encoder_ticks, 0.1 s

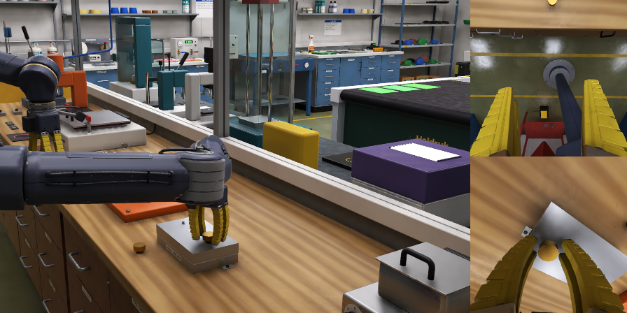R joints 82 54 -90 82 -124 100 6, 640 -445 73, 0 0 -100, 15 99 0, 43. L joints 110 6 -94 107 -102 100 -141, 438 -89 278, 0 0 -100, -48 -88 0, 110. Camera -611 -1056 682, 89 38 -26, 39 -92 1
2985,2662,1020,2977,638,3183,2111,43,3304,2121,980,3260,893,3183,441,110

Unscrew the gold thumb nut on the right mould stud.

2957,2662,1066,2979,606,3209,2429,42,3304,2120,980,3260,893,3183,441,110
